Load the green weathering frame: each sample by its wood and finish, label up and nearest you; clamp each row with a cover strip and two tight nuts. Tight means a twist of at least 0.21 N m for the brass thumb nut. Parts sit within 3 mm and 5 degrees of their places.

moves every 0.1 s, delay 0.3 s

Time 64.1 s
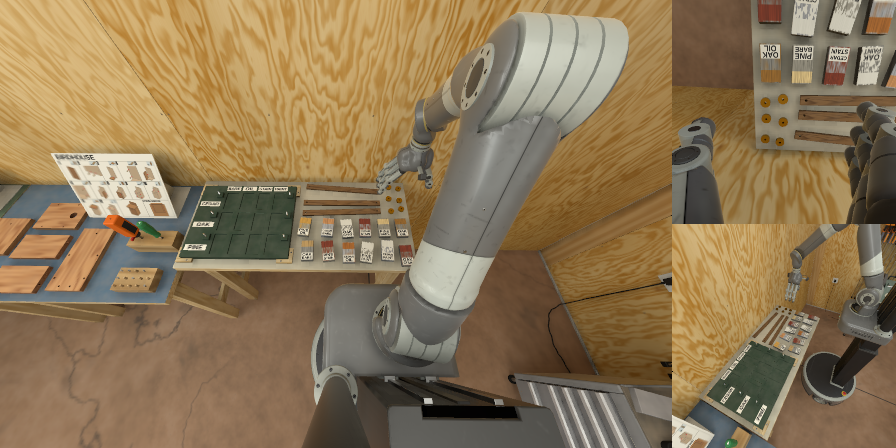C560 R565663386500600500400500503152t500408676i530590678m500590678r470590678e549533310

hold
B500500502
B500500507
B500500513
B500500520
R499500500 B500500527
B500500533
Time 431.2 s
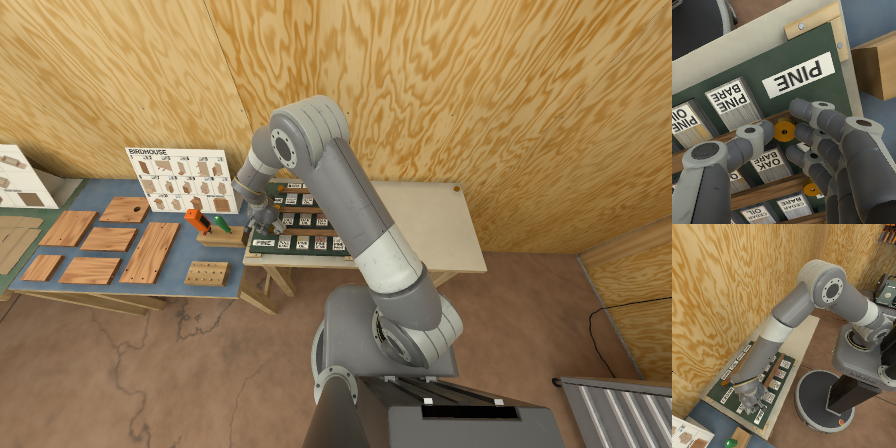C560 R436703364500600500424500565021t500477676i530514677m500522678r470514677e489561323

R500500499500542500500
R500500500500531500500
R500500500500518500500
hold
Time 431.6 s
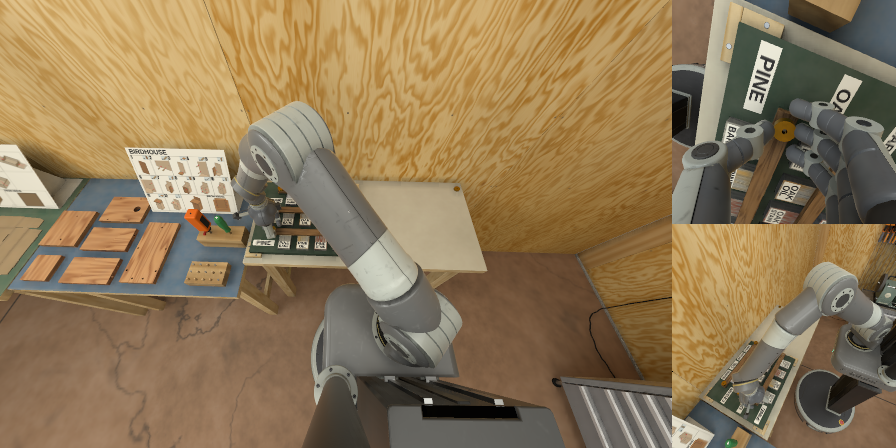C560 R436703363500600500489500599021t500477676i530514677m500522678r470514677e483560317

hold
Rt500507498i500499500m500489497r500499500
Rt500503499m500495499
Rt500499500i500501500m500501500r500501500
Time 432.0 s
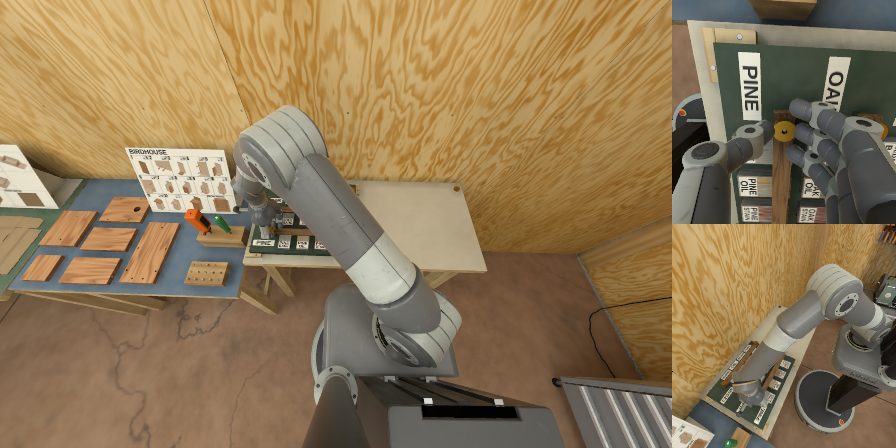C560 R435703363500600500505500600022t500477676i530514677m500522679r470514677e482560316

Rt500498500i500503500m500502500r500503500
Rt500497500i500504500m500503500r500504500
Rt500496500i500505500m500504500r500505500
Rt500493500i500510501m500506500r500510501
Rt500495499i500510501m500503499r500510501
Rr500508501
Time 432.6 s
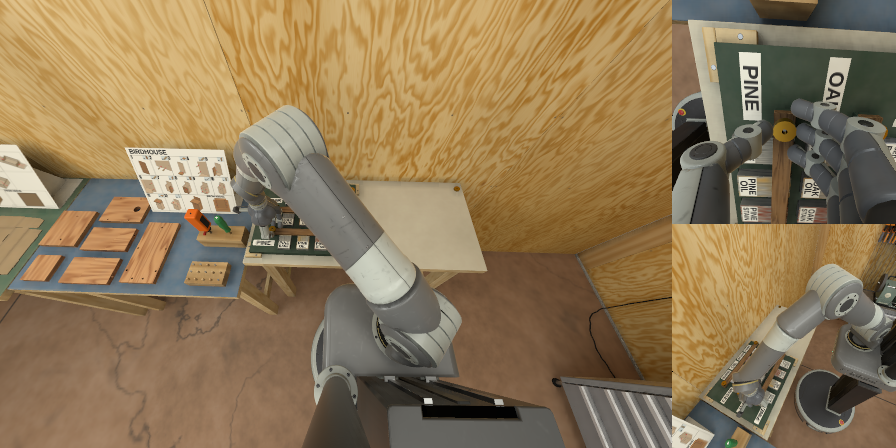C560 R435703363500600500505500600029t500473676i530518677m500526679r470518677e482560316

Rt500499500
R499500500
R489501506i500501500
R477501512r500501500
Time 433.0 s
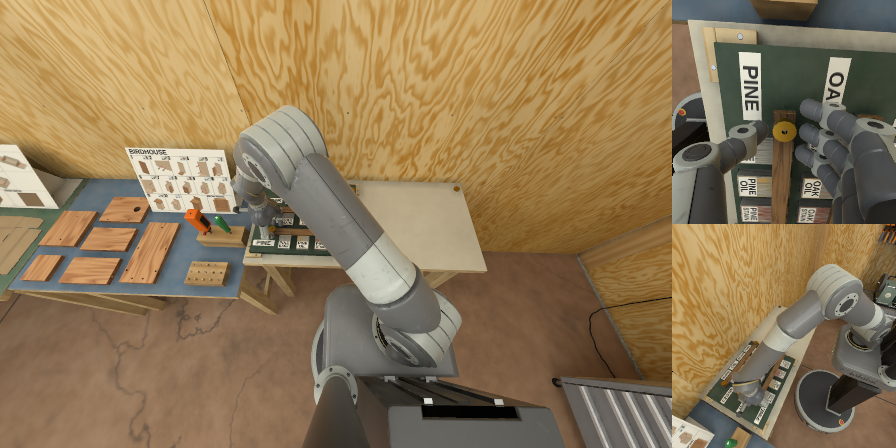C560 R435703363500600500505500600035t500469676i530527678m500528678r470527678e482560316

R472501504
R474501490
R490499483
R511499483
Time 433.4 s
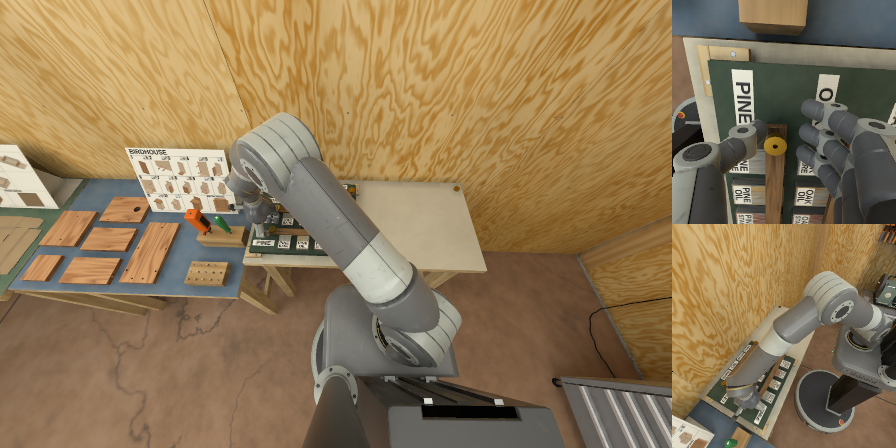C560 R426704365500600500505500600036t500469676i530528678m500528678r470528678e478565316

R526500489
R534500494
R536500496r500492499
R537501497
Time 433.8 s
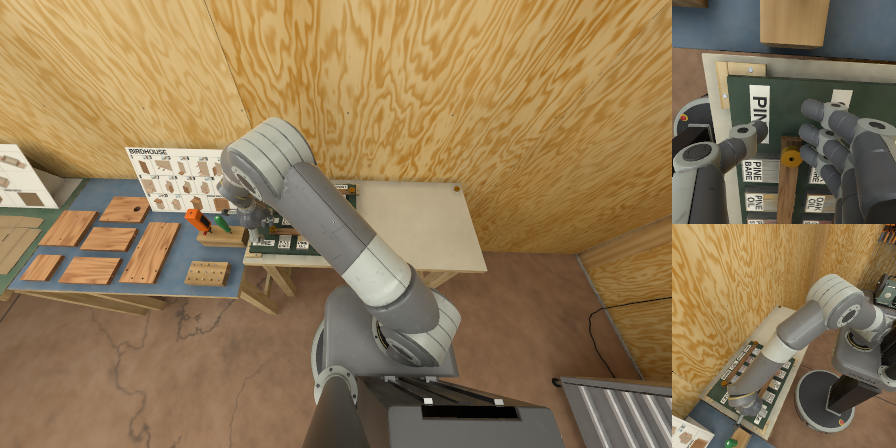C560 R429703360500600501504499600036t500469676i530528678m500528678r470535679e478562313

R533500502m500491499r500499500
R528500509
R509500515i500493499m500499500
R488500520
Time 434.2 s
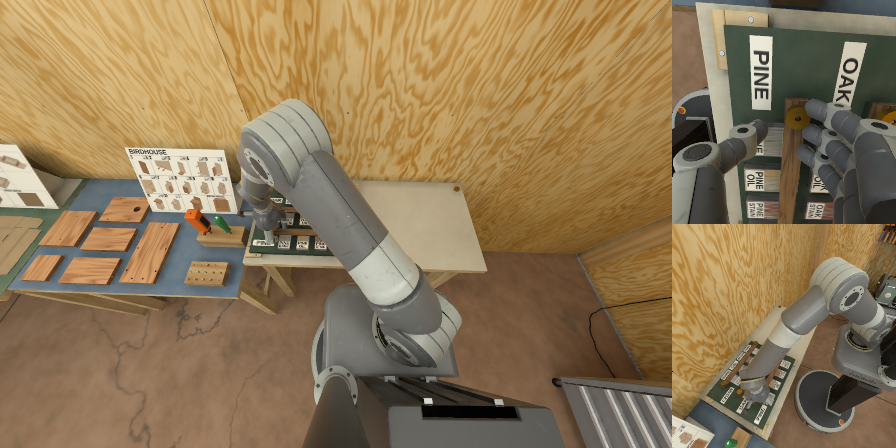C560 R445703361500600501504499600036t500469676i530532679m500528678r470527678e485556315

R474501515i500499500
R470501508
R469499502
R466498501t500504499
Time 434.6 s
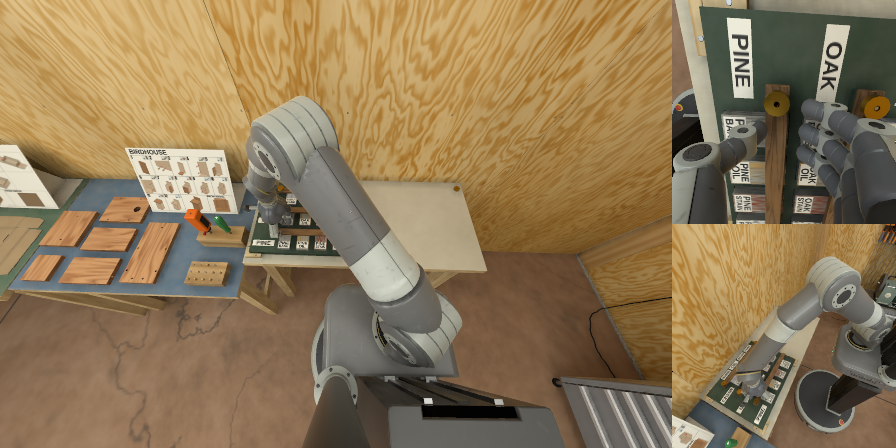C560 R439704367500600500505500600037t500468676i530527678m500528678r470528678e485560318

R468500495t500507498
R474500486t500504499
R491499482t500501500
R511500483
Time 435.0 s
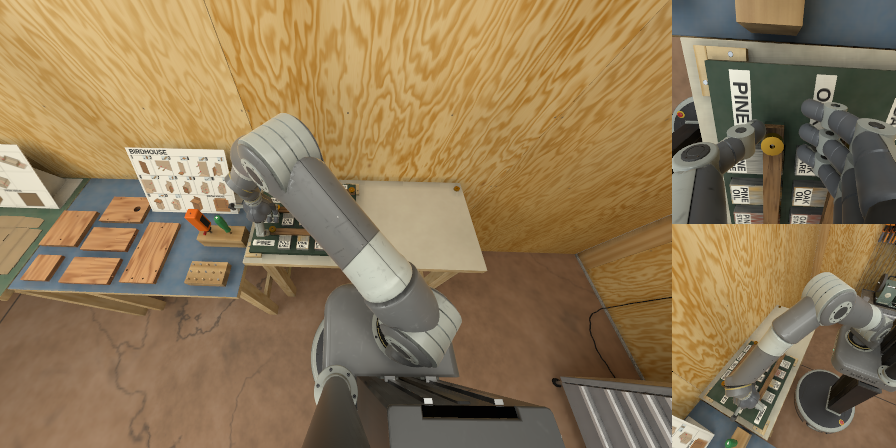C560 R427704366500600500504500600036t500469676i530527678m500528678r470528678e478565316

R526500489
R534500494
R536500496r500492498
R537500497r500496499
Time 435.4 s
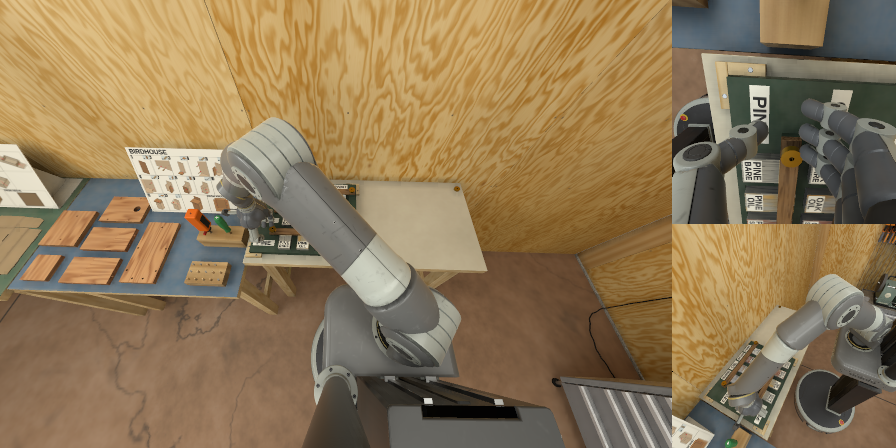C560 R431703360500600501504499600036t500470676i530527678m500529678r470534679e478562313

R533500502m500491498r500499500
R528501509
R510501515i500493499m500499500
R488500520
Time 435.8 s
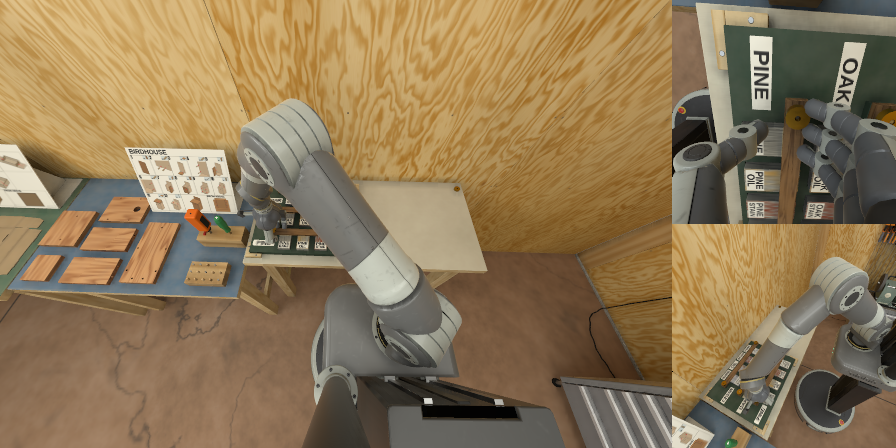C560 R443703360499600501504499600036t500470676i530534679m500529678r470528678e485556315

R474500515i500499500
R470500508
R469499502
R466499501t500504499
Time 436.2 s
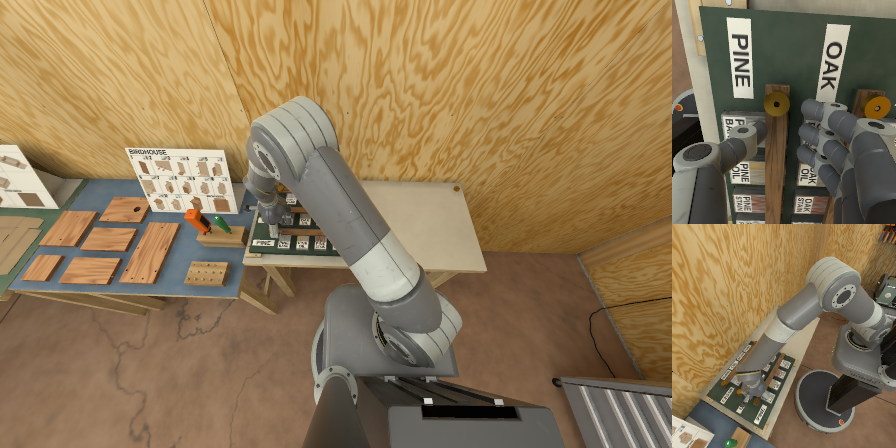C560 R441704367500600500505500600035t500470676i530527678m500528678r470528678e485560318

R468500495t500507499i500501500
R474500487t500504499
R491499482t500501500
R511500483
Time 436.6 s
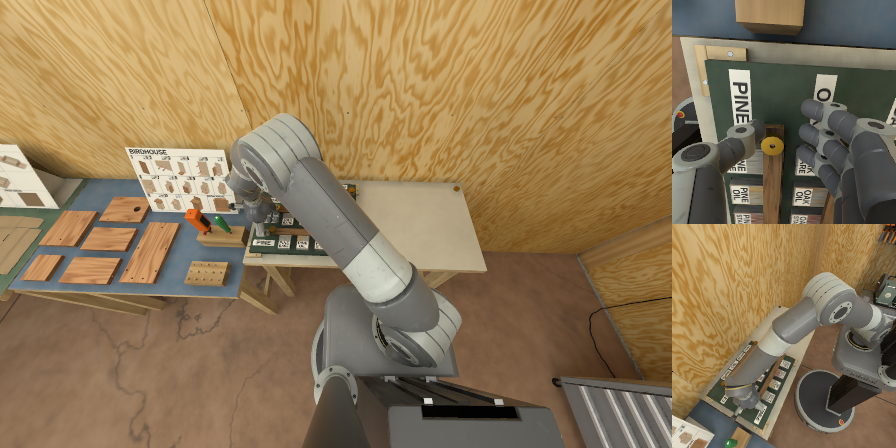C560 R426703365500600500505500600035t500470676i530528678m500528678r470528678e478565316

R525500489
R534500494
R536500496r500492498
R537500497
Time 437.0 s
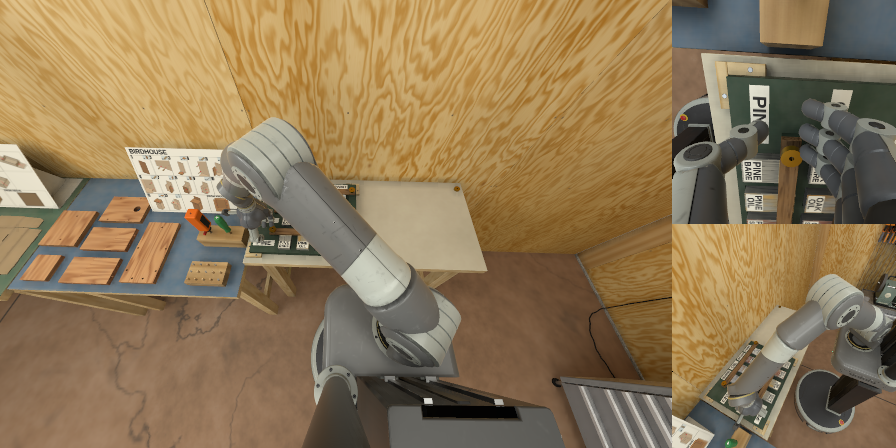C560 R429703360500600501504499600035t500470676i530528678m500528678r470535679e478562313

R533500502m500491498r500499500
R528500509i500496499
R510500515i500493499m500499500
R489500520
